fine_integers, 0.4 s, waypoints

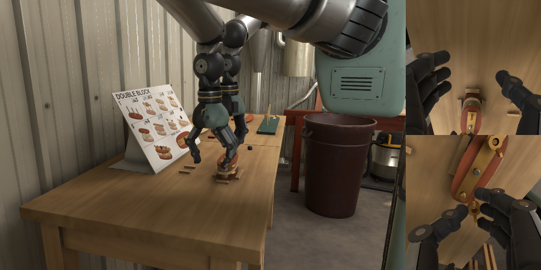R 384 48 122, -3 -3 -100, -67 -74 4, 14, tips 0 -16 144, 23 10 146, 0 16 147, -23 11 146. L 353 210 120, -3 -1 -100, 97 23 -3, 59, tips 0 39 145, 23 -38 146, 0 -38 146, -23 -37 146. Base. Camera -8 820 361, 52 -82 -24, -85 -53 0
38425,4766,12239,29006,-11109,-230,1419,0,-1563,14442,2303,1027,14600,0,1626,14677,-2303,1068,14580,35257,20977,12017,-19341,-24529,420,5897,0,3910,14475,2303,-3772,14628,0,-3757,14639,-2303,-3739,14630,0,0,0

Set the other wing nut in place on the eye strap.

39425,5990,10739,29002,-11103,-228,33,0,-1241,14300,2303,1081,14681,0,1135,14494,-2303,1081,14661,35261,21032,12030,-19343,-24527,413,5946,0,3932,14461,2303,-3809,14631,0,-3794,14642,-2303,-3799,14607,65,-40,-4
